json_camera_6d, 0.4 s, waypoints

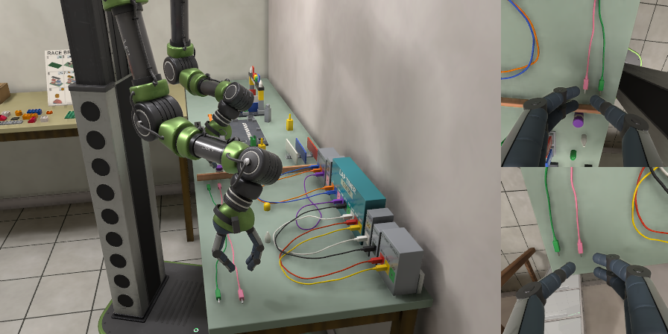R -23 218 997, 12 93 35, 98 -17 11, 25, tips 0 -22 146, 12 20 147, -12 20 146. L -103 -12 1467, 2 90 44, -99 9 -14, 15, tips 0 17 146, 12 -15 147, -12 -15 147. Base. Camera 1508, -2 -90 -44
{"right": {"position": [-0.023, 0.218, 0.997], "rotation": [-0.162, -0.327, 0.931, 0.979, -0.169, 0.111], "gripper": 0.025, "thumb": [0.000, -0.022, 0.146], "index": [0.012, 0.020, 0.147], "middle": [-0.012, 0.020, 0.146]}, "left": {"position": [-0.103, -0.012, 1.467], "rotation": [0.164, 0.433, -0.886, -0.986, 0.087, -0.140], "gripper": 0.015, "thumb": [0.000, 0.017, 0.146], "index": [0.012, -0.015, 0.147], "middle": [-0.012, -0.015, 0.147]}, "base": [0.000, 0.000, 0.000]}

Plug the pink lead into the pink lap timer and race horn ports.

{"right": {"position": [-0.022, 0.239, 1.007], "rotation": [-0.162, -0.327, 0.931, 0.979, -0.168, 0.111], "gripper": 0.025, "thumb": [0.000, -0.022, 0.146], "index": [0.012, 0.020, 0.147], "middle": [-0.012, 0.020, 0.146]}, "left": {"position": [-0.103, 0.007, 1.476], "rotation": [0.164, 0.433, -0.887, -0.986, 0.086, -0.140], "gripper": 0.015, "thumb": [0.000, 0.016, 0.146], "index": [0.012, -0.015, 0.147], "middle": [-0.012, -0.015, 0.147]}, "base": [0.000, 0.000, 0.000]}
